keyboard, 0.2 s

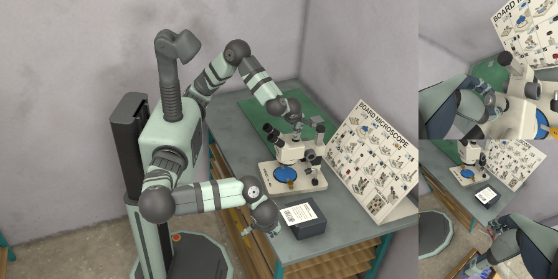R 104 956 721, -46 88 15, 82 35 44, 81, tips 13 -10 103, 18 89 104, 3 90 105, -11 90 102. L 301 962 1184, 0 100 0, -41 0 -91, 27, tips 13 -20 104, 20 -59 105, 5 -59 105, -8 -34 55. Base. Camera 1209, -2 64 77, 100 4 0

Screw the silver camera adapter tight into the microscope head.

L> f1 e12 x16 thumb 0 -4 -1 index 0 2 0 middle 0 2 -1 ring 0 0 -1
